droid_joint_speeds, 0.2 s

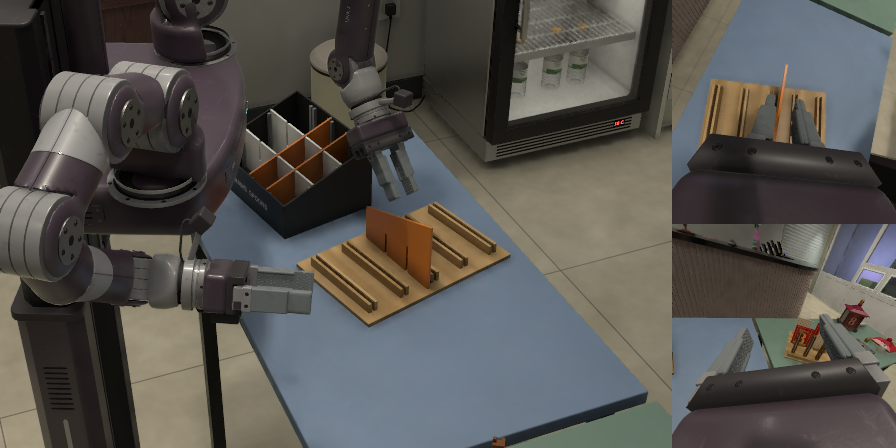R joints 104 66 31 133 -96 -77 105, 256 -299 296, 100 -1 -7, 2 -91 41, 94. L joints 16 37 49 101 116 45 -10, 391 137 166, 38 -55 -74, -82 -57 0, 26. Torso joints 877. Base. Camera 336 -1413 1187, -3 82 -58, 100 3 0

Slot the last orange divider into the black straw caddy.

[0.00, 0.00, 0.00, 0.00, 0.00, 0.00, 0.00, 0.00, 0.03, 0.36, 0.07, -0.34, 0.05, 0.04, -0.11, 0.73, 0.000, 0.000, 0.000, 0.00]
